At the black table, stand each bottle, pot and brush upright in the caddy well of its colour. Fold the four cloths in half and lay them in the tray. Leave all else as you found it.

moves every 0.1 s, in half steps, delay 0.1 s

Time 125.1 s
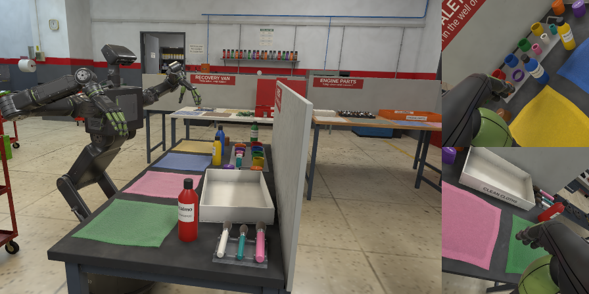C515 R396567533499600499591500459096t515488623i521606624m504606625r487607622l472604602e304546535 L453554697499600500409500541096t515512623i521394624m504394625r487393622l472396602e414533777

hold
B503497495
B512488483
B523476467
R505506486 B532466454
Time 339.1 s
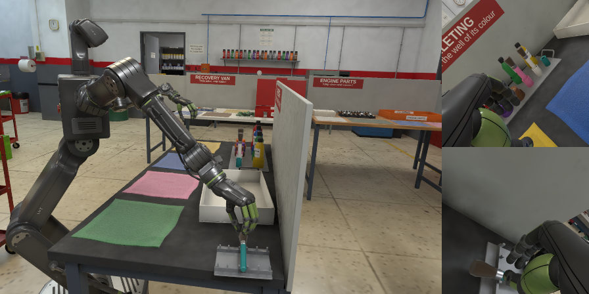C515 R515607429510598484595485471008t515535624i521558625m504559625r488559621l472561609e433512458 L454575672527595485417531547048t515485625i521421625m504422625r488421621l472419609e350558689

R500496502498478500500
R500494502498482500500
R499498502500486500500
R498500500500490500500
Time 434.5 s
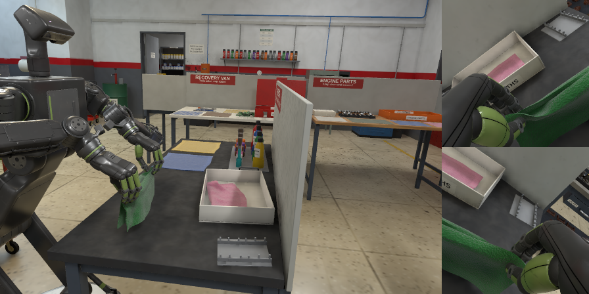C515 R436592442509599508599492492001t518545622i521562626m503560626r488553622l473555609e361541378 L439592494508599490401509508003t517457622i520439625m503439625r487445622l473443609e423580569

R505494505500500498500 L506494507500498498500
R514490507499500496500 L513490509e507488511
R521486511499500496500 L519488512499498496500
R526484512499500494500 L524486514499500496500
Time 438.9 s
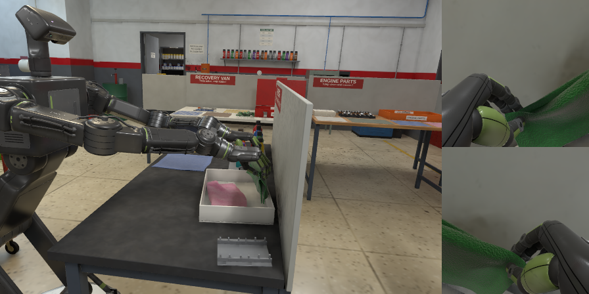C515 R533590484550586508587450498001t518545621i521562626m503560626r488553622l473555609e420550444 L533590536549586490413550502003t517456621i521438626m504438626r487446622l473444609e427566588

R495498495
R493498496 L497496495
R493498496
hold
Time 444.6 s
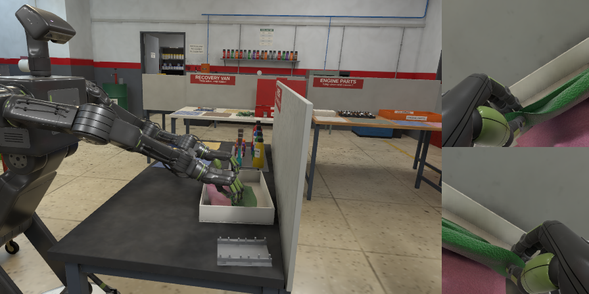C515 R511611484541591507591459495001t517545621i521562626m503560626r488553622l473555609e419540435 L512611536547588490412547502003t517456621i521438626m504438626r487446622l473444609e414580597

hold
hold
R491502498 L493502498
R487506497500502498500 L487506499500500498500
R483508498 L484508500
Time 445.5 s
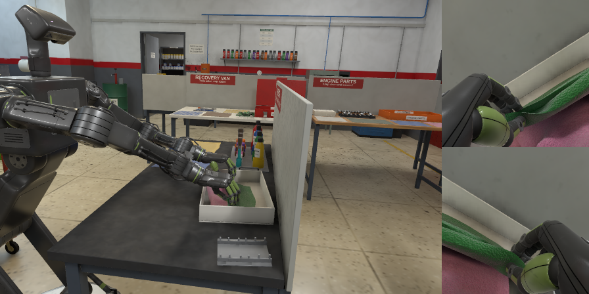C515 R508614484542590506591458494001t517545621i521562626m503560626r488553622l473555609e419542434 L509614536548587490413549501003t517456621i521438626m504438626r487446622l473444609e412582599

R490504501e505488513 L489504499
Re502490508 L494500500
R495498497
hold
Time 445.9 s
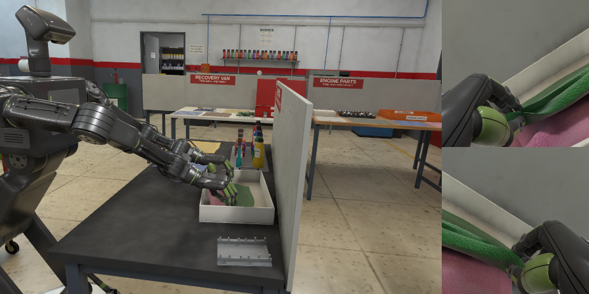C515 R506615484542590506591458494001t517545621i521562626m503560626r488553622l473555609e419540435 L507615536549586490413550502003t517456621i521438626m504438626r487446622l473444609e410583599

L498498499
Rt501520490m501490496
Rt500511495i499487495m501495497r499505500l499504500 Lt500489495i499512496m500506497r500496500l499496501
Rt498492501i499499498m501504499r500507499l499510500 Lt498507501i500500498m500497498r501492500l499489501
Rt498479503i500508499m500510499r500518500l499516500 Lt498520503i500492499m500491499r501487500l500486500
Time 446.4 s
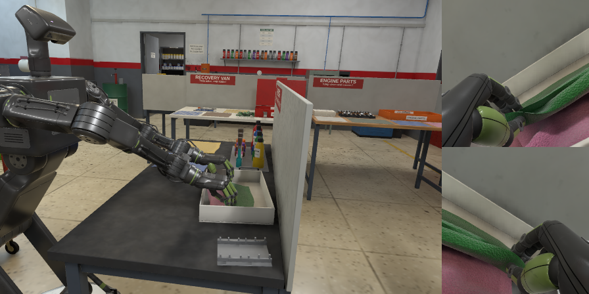C515 R506615484542590506591458494001t518545621i521562626m504560626r488554622l472555609e419540435 L507615536549586490413550502003t517456621i521438626m504438626r487445622l473443609e410583599

Rt497476503i500510499m500510499r500514500l500512500 Lt498523503i500491500m500491499l500491500
Rt498480502m500508500r500511500l501509500 Lt498520502i500491501r500491500l501492499
Rt499492500i500504500l501505500 Lt499508500i500497500r500494500l500495500
Rt500499500m500501500 Lt500501500
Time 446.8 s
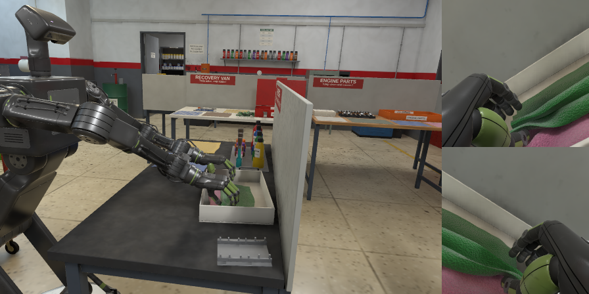C515 R506615484542590506591458494032t515523624i521571625m504571625r487570622l472571609e419540435 L507615536549586490413550502033t515477624i521429626m504429625r488432622l472430610e410583599

Ll500498500
hold
Lt500499500
hold
Rt500498500i500502500m500502500r500502500l500502500 Lt500502500i500498500m500498500r500498500l500498500
R494494500 L492492500t500502500
R487488499500500502500 L487488499
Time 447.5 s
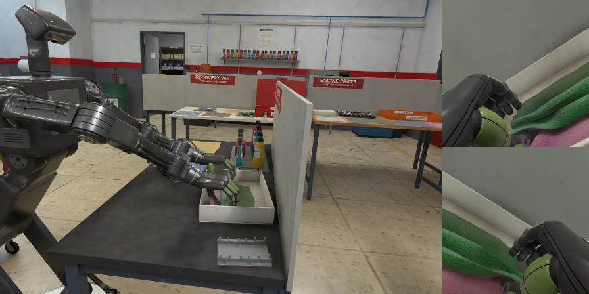C515 R506615484542590506591458494036t515522624i521572625m504573625r488573621l472575610e419540435 L507615536549586490413550502036t515479624i521428625m504427625r488427622l472425609e410583599

R485480500501500504500e497494486 L485482500500500502500
R485476500501500504500e496494485 L485478500500500506500
R484474500501500504500e497484488 L487472497501500510500
R484468500500500506500e498474490 L487470499501500512500
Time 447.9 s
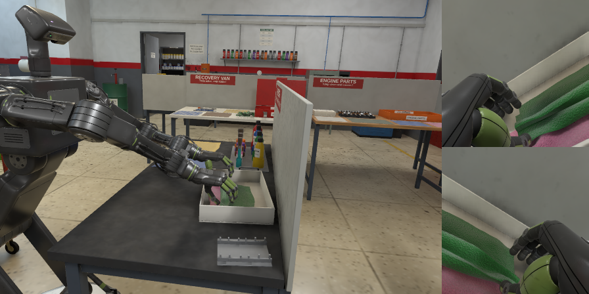C515 R504611484540591506591460493038t515520624i521574625m504574625r488574621l472575610e419538432 L504611536547588490412547502038t515480624i521427625m504426625r488426622l472424609e410581601

R484462500500500506500e498468492 L485466500501500512500e507482504
R482464501501500506500t500494500i500506500m500506500r500506500l500506500 L484466500502500514500t500506500i500494500m500494500r500494500l500494500e514480507
R479464499501500506500 L482464501502500514500e517476508
R478462502500500506500 L480462501501500512500
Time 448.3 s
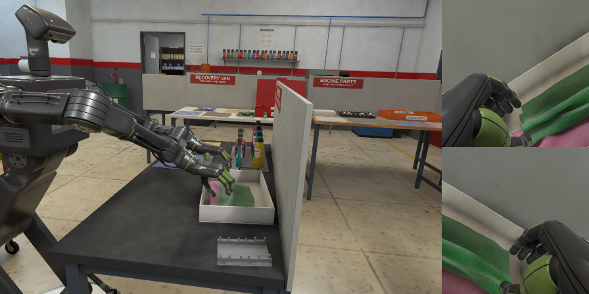C515 R500604484536593506593464493043t515518624i521576625m504576625r488576622l472578610e418531430 L501605536538592491408538502043t515482624i521424625m504424625r488424622l472421609e413577602

R476462504500500508500 L478464502501500510500
R474466505 L476466502500500508500
R476468502501500506500 L476466504500500506500
R476470502501500506500 L476468504500500506500
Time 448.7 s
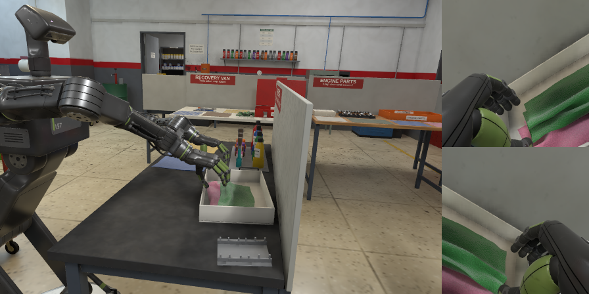C515 R495597485532595506595469493050t515515624i521579625m504580625r488579621l472581610e416524428 L497598537531595490405532502050t515485624i521421625m504420625r488421622l472419609e414573604

R478472504500500506500 L476470504500500506500
R480474503500500506500 L478472502501502506500
R482478503 L480474503501500504500
R484478502501500504500 L482478503501500504500
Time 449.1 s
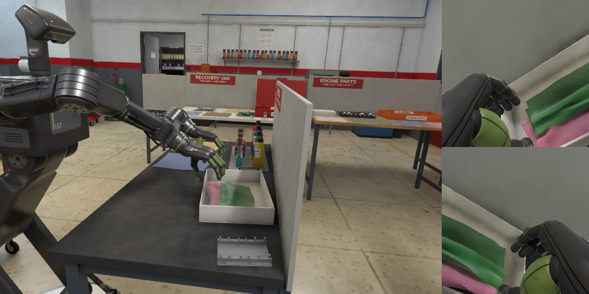C515 R491591486528596506596473493050t515515624i521579625m504580625r488579621l472581610e415519426 L492592538527596490404527502050t515485624i521421625m504420625r488420622l472419609e415570607

R484482502 L484480502501500504500
R488484501500498502500 L488482501
R487488499 L490486501500500502500
R490490501500500502500 L492488500
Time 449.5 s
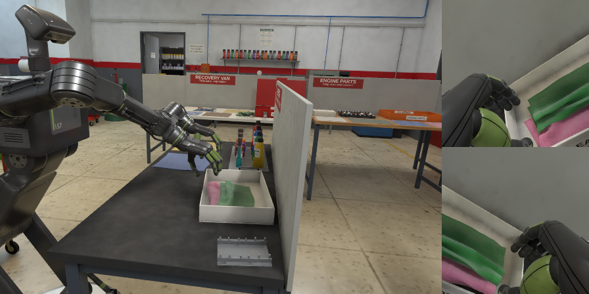C515 R489588486526596507597475493050t515515624i521579625m504580625r488579621l472581610e414516425 L489588538525596491403525502050t515485624i521421625m504420625r488420622l472419609e415568608

R494492500 L494492500
hold
hold
hold
R492500508t500493500i500507500m500507500r500507500l500507500 L491500506500500502500t500507500i500493500m500493500r500493500l501495500
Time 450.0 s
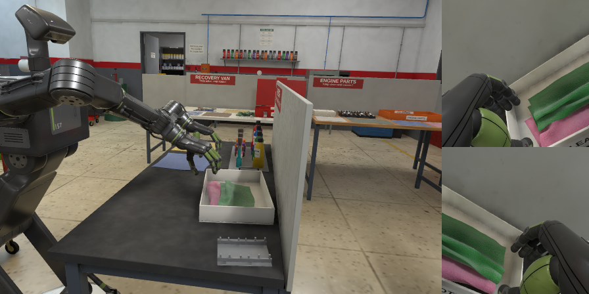C515 R488587486525597507597476493050t515515624i521579625m504580625r488579621l472581610e413514425 L489587539525597491403525502050t515485624i521421625m504420625r488420622l472419609e415568608

R484504519500502502500 L486502516499502504500
R473506532501502504500r500506500 L479506530
R467508541501502504500 L473508540501504504500l500498500
R460512554500502506500 L465510550501504506500l500498500e463480551
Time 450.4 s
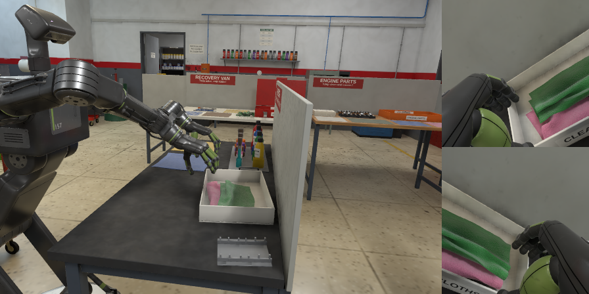C515 R484589491523597507597477492063t514508624i521586625m504586625r487586622l472588610e414515427 L485589543522597490403523503063t515492624i521414625m504414625r488414622l473413609e412567612

R453516559500502508500e517522535 L463512557501504506500
R447518567500502508500e518528539 L457516565502506508500l500499500
R444518572502502508500 L452518570501506510500
R443516575502504508500 L453516574500506508500
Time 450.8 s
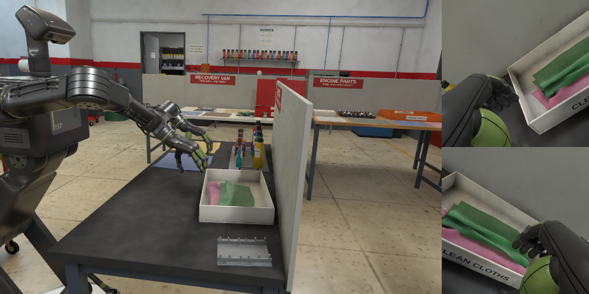C515 R474592505518598507598483490064t514508624i521586625m504586625r487586622l472588610e417518435 L477592557517598490402517507064t515493624i521414625m504414625r488414622l473411609e402563623

R442516573500504508500 L452518572502506508500
R444518572500502508500 L454516570502506510500
R446518570502502508500e512530561 L455516567501504510500
R450516564502504508500e511550549 L460516560500504508500
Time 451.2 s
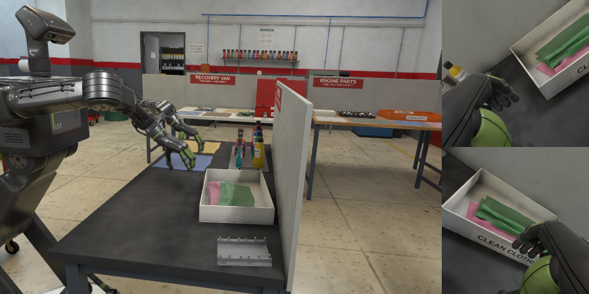C515 R461596521512599507599488488064t514508624i521586625m504586625r487586622l472588610e420521448 L467596573510599490401511511064t515493624i521414625m504414625r488414622l473411609e387552636

R455514557500504508500e509566541 L462514553500504506500
R461514549500502506500e504560540 L467512548501504506500
R466510544501500504500e501550537 L472508542501504506500
R470508537501500504500e499548527 L475506533
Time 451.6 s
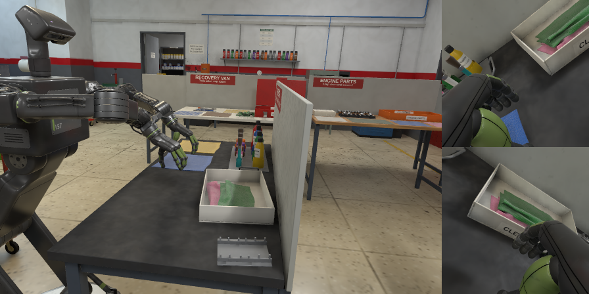C515 R452600534508599507599494485064t514508624i521586625m504586625r487586622l472588610e422532457 L459600584505599490401506514064t515493624i521414625m504414625r488414622l473411609e375540641

R476504529501502504500e497542528 L480504528500502502500
R482504519e497532519 L484504519501502504500
R487504514e497522513 L491502513
Re498516509 L493502506
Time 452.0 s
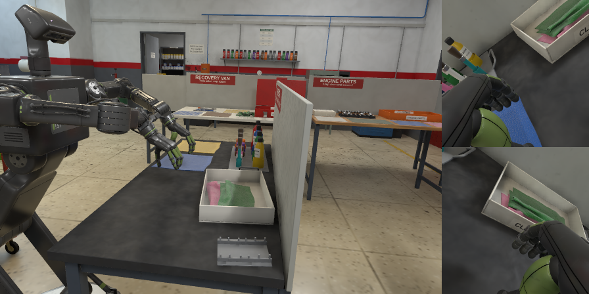C515 R448601540505600508599496484064t514508624i521586625m504586625r487586622l472588610e422541463 L455601590502600491401504516064t515493624i521414625m504414625r488414622l473411609e371532642

R496496501500500500500
hold
hold
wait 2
B500502500
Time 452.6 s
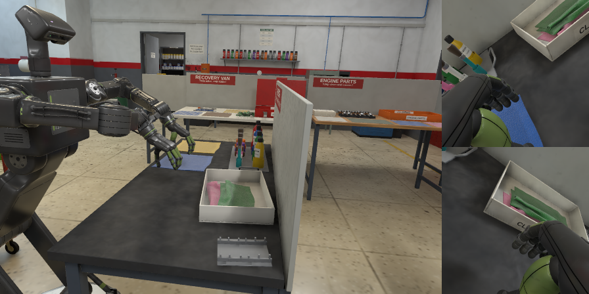C515 R447601540505600507599496484064t514508624i521586625m504586625r487586622l472588610e421543464 L455601591502600491401504516064t515493624i521414625m504414625r488414622l473411609e370532642

B500509500
B499518500
R499498504500500500500 B499528500
B499536501
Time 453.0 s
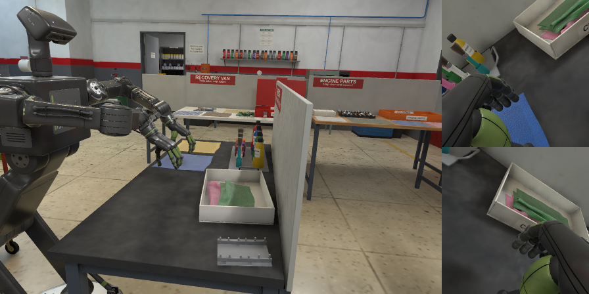C515 R448601544505600508599496484064t514508624i521586625m504586625r487586622l472588610e422543467 L455601595502600491401504516064t515493624i521414625m504414625r488414622l473411609e370532646

B499543501
R498500500 B499549501
B499551500
B499553500
